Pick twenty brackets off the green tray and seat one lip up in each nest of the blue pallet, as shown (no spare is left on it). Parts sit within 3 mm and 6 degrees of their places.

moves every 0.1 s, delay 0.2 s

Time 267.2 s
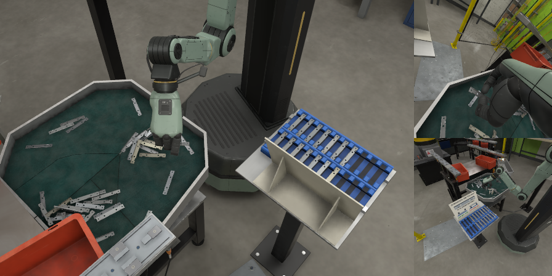C555 R475725403499600496502496400000t522542629i525568630m508554576r486551568e503715501

R552498512500488499500
R552498512500488499500
R552498512501489499500
R552498510501489499500
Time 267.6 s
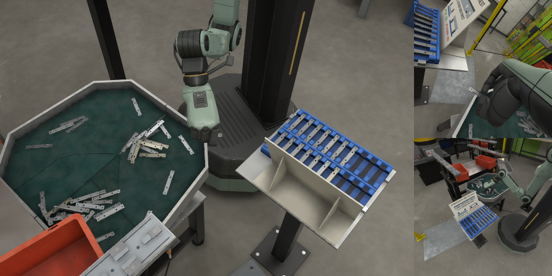C555 R498724409500600496518496402000t523542628i525568631m508554576r486552567e509716508

R552498508500489498500
R552498505500489498500
R553499502500489499500
R554499499500489499500
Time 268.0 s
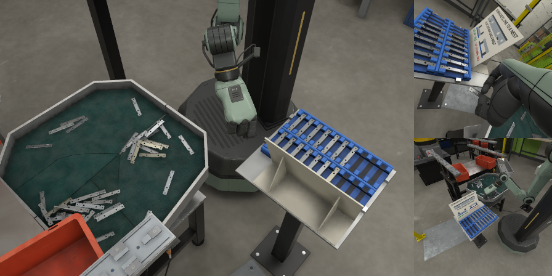C555 R521723414501600497534497406000t523542628i525568631m508554576r486552567e511716512

R553499495500490498500
R553499491500490498500
R552499488500490499500
R550499484500491499500
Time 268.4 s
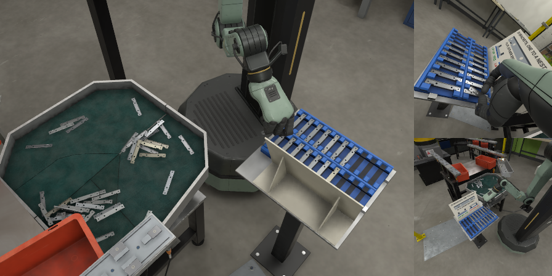C555 R544723414502600497549497413000t523542628i525568631m508554576r486552567e512716509

R550499480500491498500
R549499478500491498500
R548500477500492499500
R547500477500493499500
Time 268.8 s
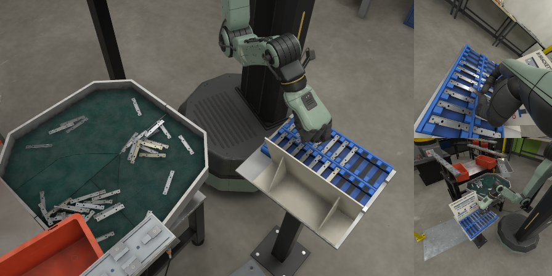C555 R567722407502600498561497420000t523542628i525568631m508554576r486552567e519714496

R544501479499493499500
R537505482499495499500
R530510485
R523513489t500506498
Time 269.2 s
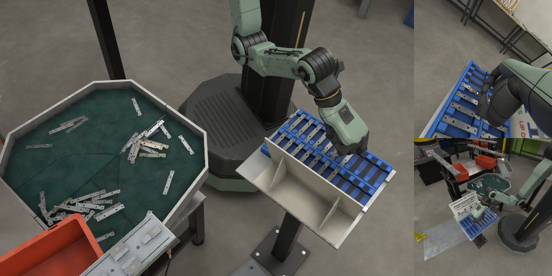C555 R587723398502600499569498428000t523542628i525568631m508554576r486552567e528709483

R516514493
R508509496
hold
hold
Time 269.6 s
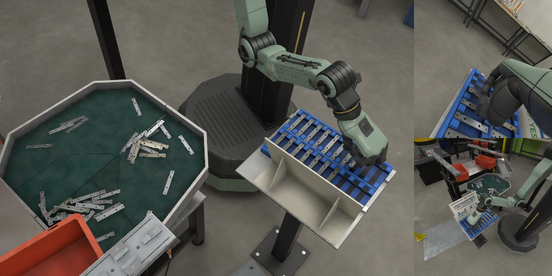C555 R598728393503600499570498429000t522542628i525568631m508554576r486552567e532707479

hold
R500499499500502499500
R500499499501503498500
R500503500501502499500
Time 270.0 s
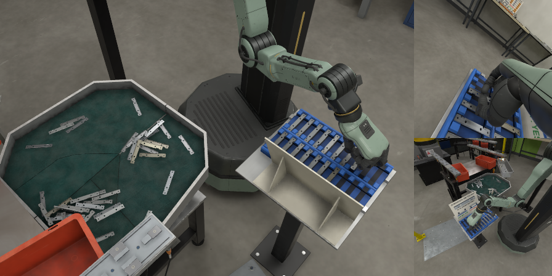C555 R598729393503600499570497429000t522543629i525568631m508554576r486552567e532707480

R499507500
R500508500
R500507500
R500505501
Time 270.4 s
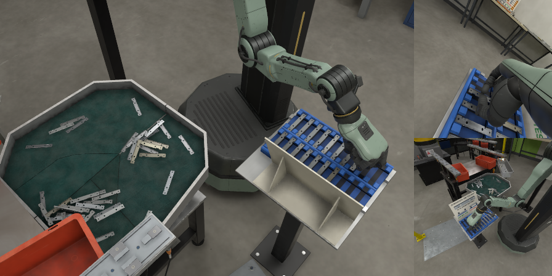C555 R598730392504600500568497427000t522543629i525568631m508554576r486552567e532707480

Rt501505498i500496498
R500501500t500502499i500498499
R500502500t500499500i500501500
hold
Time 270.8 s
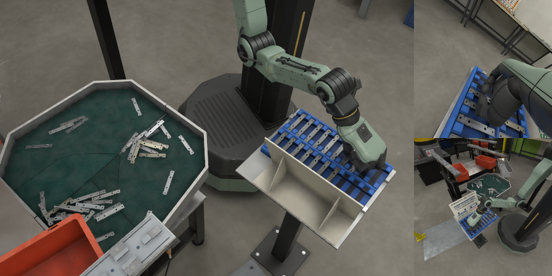C555 R598732393505600499568496427000t522543629i525568631m508554576r486552567e532708481

Rt500498500i500501500
Ri500502500
Rt500495500i500504500
Ri500503500
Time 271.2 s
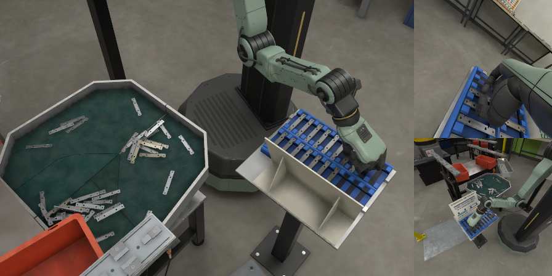C555 R599733393504600500568497427001t522542628i525569631m508554576r486552567e532708481

Rt501495501
hold
Rt500496502
hold
hold
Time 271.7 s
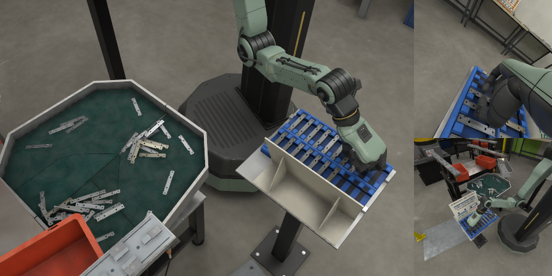C555 R599733392504600500568497427007t522538628i525572631m508554576r486552567e532708481

R499495501
R498489501i500501500
R492482504500500502500t500500501i499502500m500499503r500499503
R483478508500501504500t500503500m500499507r500497507
R471481514500501504500t500503499r500497509
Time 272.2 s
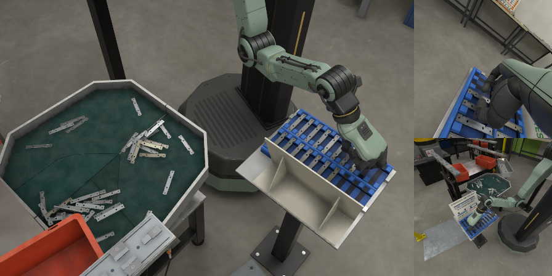C555 R598729393504600500568497427009t522535629i525573631m508554576r486552567e532707480

R460488520501502502500m500500507r500498508
R454495523501503500500m500500507r500500506
R452499523501503500500m500499506
R452500523501503501500m500500503r500500502
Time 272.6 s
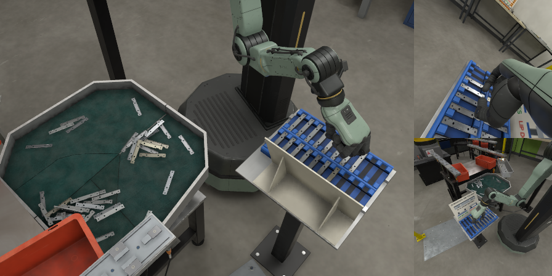C555 R583722400500600499566499425007t522538629i524574631m508553584r486548577e528709484

R451500522501504501500m500500502
R449501520501505501500
R447501516501505501500
R447501511501504501500
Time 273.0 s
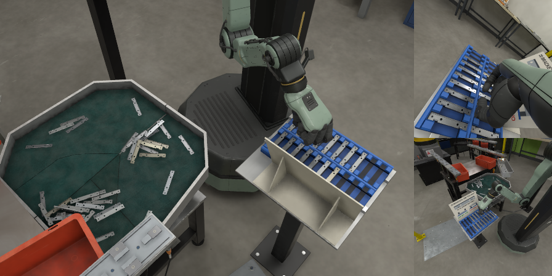C555 R561722409501600499562499421006t522538629i524574631m508553589r486548580e518714496

R447502507501504501500
R446502503500505501500
R446502499500505501500
R446502494501505501500
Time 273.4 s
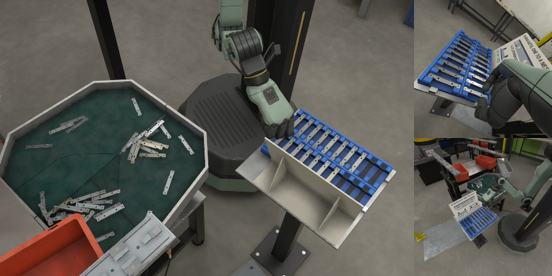C555 R537723414501600499556499417006t522538629i524574631m508553590r486548580e512715505

R446502490501505501500
R446502487501505501500
R447503485500505501500
R448503484500505501500
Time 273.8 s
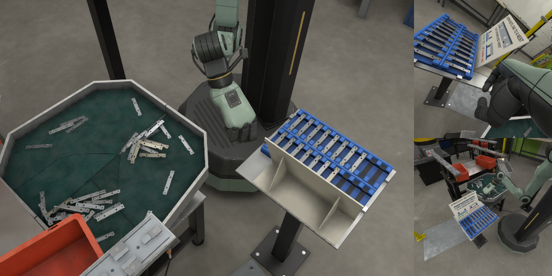C555 R514723410501600500550499413006t522538629i524574631m508553590r486548580e509715504

R448502484500505501500
R448502483500505501500
R448502483500505501500
R448502483500504501500
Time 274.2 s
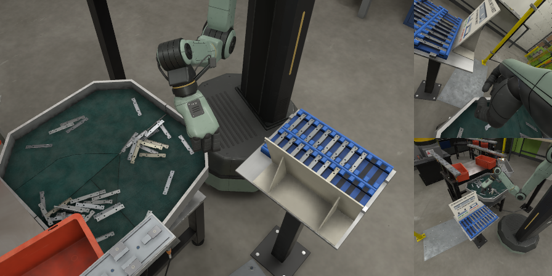C555 R488725402501600500542500409006t522538629i524574631m508553590r486548580e500713493

R448503483500504501500
R449504483499504501500
R449504484499503502500
R449504484
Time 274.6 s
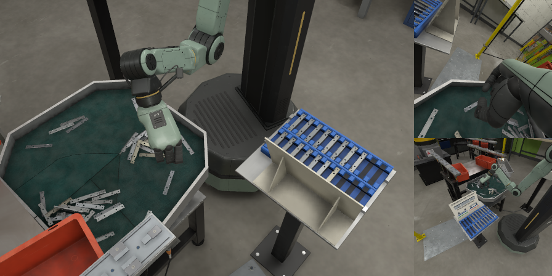C555 R467726395501600500538500407006t522538629i524574631m508553590r486548580e493710486

R448504483
R448505483
R449505483
R450505484
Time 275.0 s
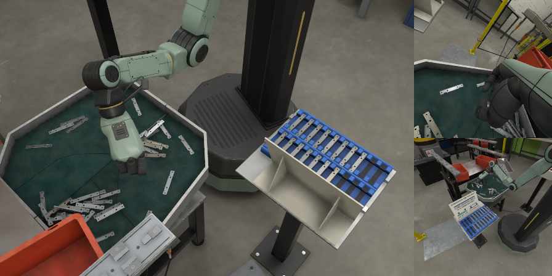C555 R442729387501600500536500407006t522538629i524574631m508553590r486548580e477701475

R451505484
R455505485
R459504486
R463503488
